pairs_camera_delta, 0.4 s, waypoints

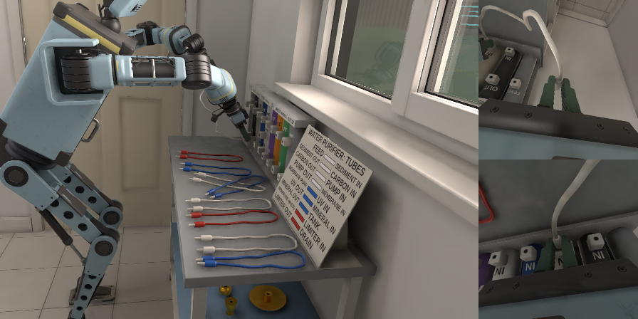R 30 -90 1608, 41 81 41, -22 -35 91, 13. L -108 -329 1753, 43 81 41, -20 -35 91, 13. Base. Camera 524, 8 -93 -35

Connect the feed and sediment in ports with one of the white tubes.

R: position x=-1 y=-1 z=+0 rotation rx=+0.2 ry=-0.5 rz=-0.3 grip=+15 | L: position x=-1 y=+0 z=+0 grip=-13 | base forward=+0 left=+0 turn_left=+0.0
